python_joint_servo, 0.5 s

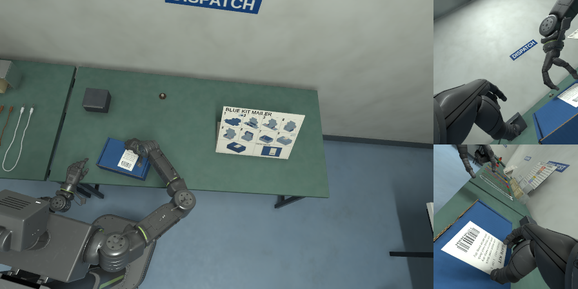R joints 55 35 -74 90 83 -48 -33, 510 -39 905, 2 7 -100, 24 97 8, 51, tips 13 8 105, 17 71 106, 3 72 106, -11 71 102, -23 73 92. L joints -13 42 -54 131 101 62 -86, 370 123 956, 80 -4 -60, -60 -1 -80, 33, tips 13 -8 104, 13 -71 105, 5 -37 62, -8 -34 55, -18 -33 50. Torso joints 800. Base. Camera 139 -413 2227, 38 -1 -93, 26 -96 12
right.servo_j([0.967, 0.607, -1.292, 1.566, 1.450, -0.838, -0.578])
right.gripper.move(0.051)
right.move_thumb(0.013, 0.008, 0.105)
right.move_index(0.017, 0.071, 0.106)
right.move_middle(0.003, 0.072, 0.106)
right.move_ring(-0.011, 0.071, 0.102)
right.move_little(-0.023, 0.073, 0.092)
left.servo_j([-0.219, 0.736, -0.948, 2.288, 1.759, 1.083, -1.507])
left.gripper.move(0.033)
left.move_thumb(0.013, -0.008, 0.104)
left.move_index(0.013, -0.071, 0.105)
left.move_middle(0.005, -0.037, 0.062)
left.move_ring(-0.008, -0.034, 0.055)
left.move_little(-0.018, -0.033, 0.050)
torso.move(0.800)
base.move(0.000, 0.000, 0.000)

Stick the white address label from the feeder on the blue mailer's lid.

right.servo_j([0.850, 1.028, -1.190, 1.859, 1.546, -0.647, -0.535])
right.gripper.move(0.070)
right.move_thumb(0.013, -0.002, 0.105)
right.move_index(0.017, 0.081, 0.105)
right.move_middle(0.003, 0.081, 0.106)
right.move_ring(-0.011, 0.080, 0.102)
right.move_little(-0.024, 0.081, 0.089)
left.servo_j([-0.244, 1.065, -0.812, 2.389, 1.957, 1.002, -1.377])
left.gripper.move(0.048)
left.move_thumb(0.012, 0.002, 0.104)
left.move_index(0.013, -0.081, 0.105)
left.move_middle(0.005, -0.036, 0.061)
left.move_little(-0.017, -0.033, 0.050)
torso.move(0.801)
